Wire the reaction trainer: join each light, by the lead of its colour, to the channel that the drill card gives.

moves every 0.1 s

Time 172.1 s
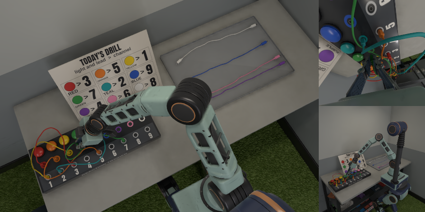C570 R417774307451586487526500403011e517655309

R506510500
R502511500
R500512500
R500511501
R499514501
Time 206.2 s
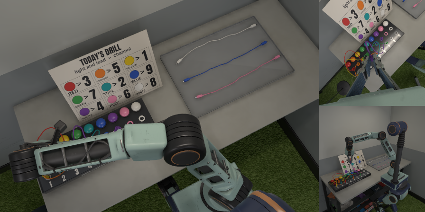C570 R427720295504592538600500491011e511645281

R497522498516490499500
R496528494515489500500
R496530492514489501500
R497530492514489501500
R496530491513488501500
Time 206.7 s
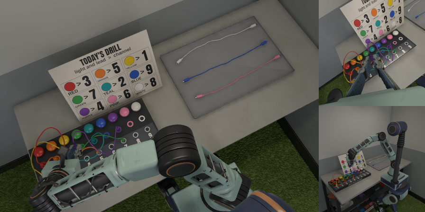C570 R425734292493577563599500512011e507646275

R496530491513488502500
R497530492512489503500
R498532494510491503500
R498534495508493502500
R499536497505496501500
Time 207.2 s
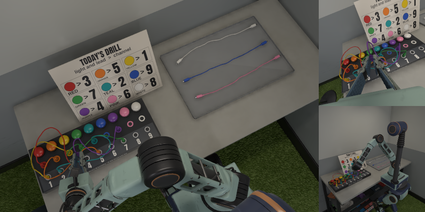C570 R424751288476562575595500530011e498651270

R499537499
R500534500
R500529500
R500521499
R500513500e493508503
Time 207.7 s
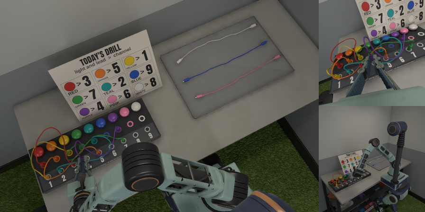C570 R423768288475560576595500532011e488660269

R501506500500500500500e497504504
hold
hold
hold
R499505502
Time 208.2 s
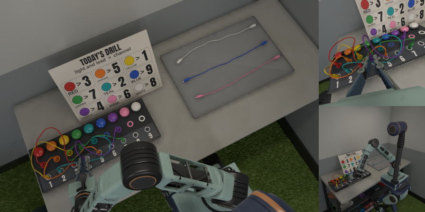C570 R423770288475560576595500532011e488661270

R498510504
R498512505
R499512505
R499511503
R500511501
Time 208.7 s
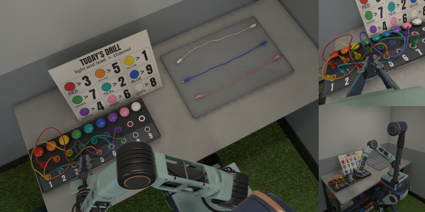C570 R423776290475560576595500532011e484665271

R500511500
R500512500
R500514500
R500516500
R500513500
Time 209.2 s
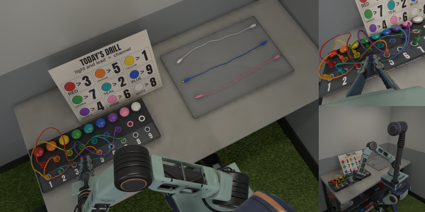C570 R423779290474558577595501531011e482668270

hold
hold
R500507501
R500502501
R500501501
hold
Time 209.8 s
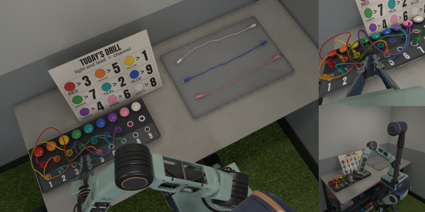C570 R423779290475560576595500532011e483667270

hold
R500501500500500500515
hold
hold
hold
hold
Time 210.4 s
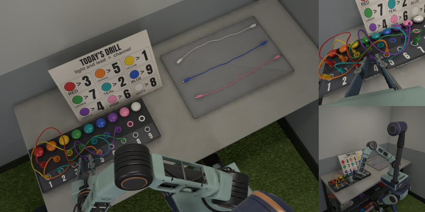C570 R423779290475560576595500532026e483667270

hold
R500498500
R500494499
R501487498
R501479496
R502472498499500500500
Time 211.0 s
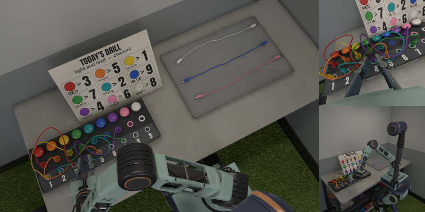C570 R423774289474560576595500532026e486664270

R504469503
R507470514498500499500
R510475525496499498500
R513479536495499498500
R516483544494498498500
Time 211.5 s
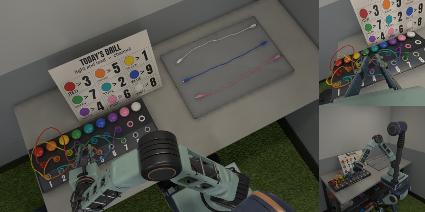C570 R427759299475565572594500533026e501651275

R517485548494498498500
R518485550494499498500
R518485549494499498500
R518485549493499498500
R518485548494498497500
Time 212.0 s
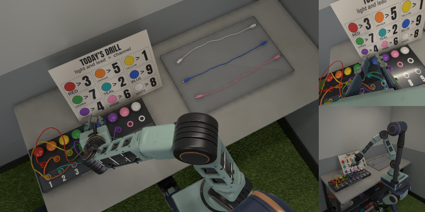C570 R437751327476574562594500535026e520641282

R517487545495497498500
R518490538496494498500
R520494529497491499500
R521500519499487500500
R521505511501484500500
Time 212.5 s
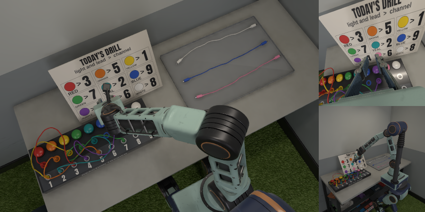C570 R447747345470579553587501548026e533637284

R521507506502482500500
R521508503502481501500
R521508504502481501500
R521508503501481501500
R521509503501481501500
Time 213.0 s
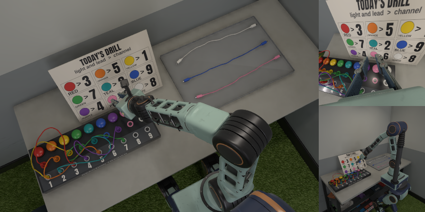C570 R458751348452577541565500576026e541635280

R522509504501482501500
R521509504501482501500
R521509503501481501500
R522509503501481502500
R523508504500481502500
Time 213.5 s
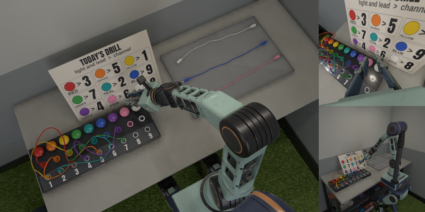C570 R470755350438575523534500594026e545636286

R526508506500483502500
R531509507500485502500
R538508509501488503500
R545508511501490504500
R551507513500491505500
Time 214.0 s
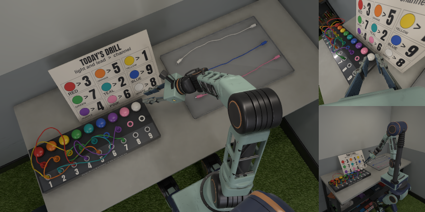C570 R489760354430571505507500600026e551640298

R552508513500492505500
R552508513500493505500
R552508513500493506500
R553508514500492506500
R551508513500492505500
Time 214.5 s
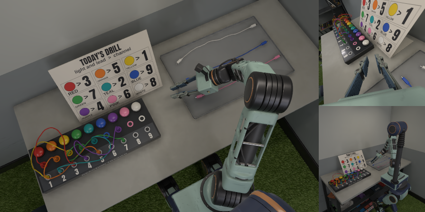C570 R518764362423563494492500600026e564649313

R552508513499493505500
R552507513499493505500
R553508513499492505500
R552508513499492505500
R548510512499494505500
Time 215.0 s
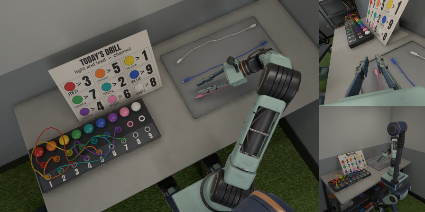C570 R546768370419555481478500597026e579666327

R542514510499494505500
R529519507500495503500
R516524505500497502500
R506523502
R500518501
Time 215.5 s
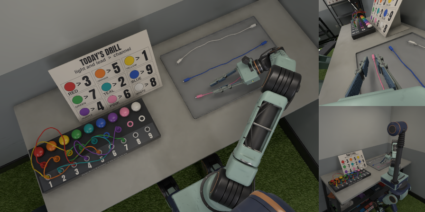C570 R561778373417550474470500595026e589684334

R499510500
R499504500
hold
hold
hold
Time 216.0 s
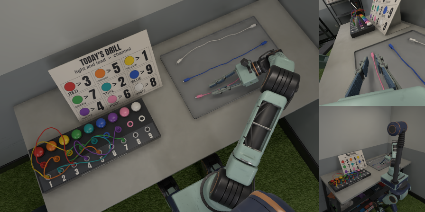C570 R560781373417550474470500596026e589685335

R494503499
R488506497500499500500
R482509495
R478512495500498500500
R479513495
